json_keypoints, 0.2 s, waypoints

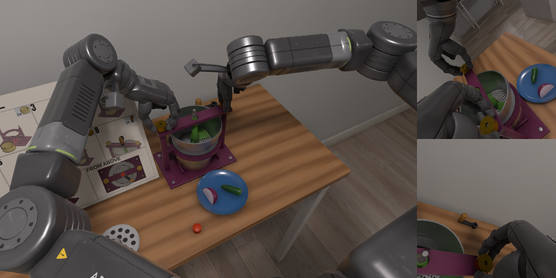R 532 -16 186, 1 0 -100, 91 -41 1, 20, tips 15 29 124, 23 64 125, 6 65 124, -10 41 56, -22 42 51. L 533 163 187, 0 0 -100, 11 99 0, 20, tips 17 -29 124, 24 -63 125, 6 -64 125, -10 -42 56, -22 -41 51. Base. Camera 74 301 666, 57 -34 -75, -48 -87 2
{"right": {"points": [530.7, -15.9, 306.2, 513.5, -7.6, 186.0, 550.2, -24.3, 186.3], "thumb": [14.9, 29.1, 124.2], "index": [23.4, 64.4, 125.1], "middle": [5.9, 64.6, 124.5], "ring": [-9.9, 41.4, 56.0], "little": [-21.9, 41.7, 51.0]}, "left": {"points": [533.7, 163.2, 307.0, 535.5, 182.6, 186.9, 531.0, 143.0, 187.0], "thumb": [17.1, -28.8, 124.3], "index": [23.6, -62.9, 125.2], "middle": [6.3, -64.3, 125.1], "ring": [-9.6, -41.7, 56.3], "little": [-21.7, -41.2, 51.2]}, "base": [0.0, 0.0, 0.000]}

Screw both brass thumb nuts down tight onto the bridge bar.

{"right": {"points": [532.1, -15.8, 306.7, 520.8, -10.8, 186.7, 544.2, -21.4, 186.8], "thumb": [18.2, 45.2, 120.0], "index": [22.5, 57.1, 123.0], "middle": [5.8, 58.0, 121.8], "ring": [-9.9, 43.2, 55.4], "little": [-21.5, 41.7, 50.8]}, "left": {"points": [536.2, 163.2, 307.4, 537.3, 174.7, 187.4, 534.6, 150.1, 187.5], "thumb": [12.0, -41.8, 120.3], "index": [22.6, -58.0, 123.2], "middle": [6.3, -58.3, 123.0], "ring": [-10.2, -42.6, 55.8], "little": [-21.5, -41.6, 50.8]}, "base": [0.2, 0.0, 0.000]}
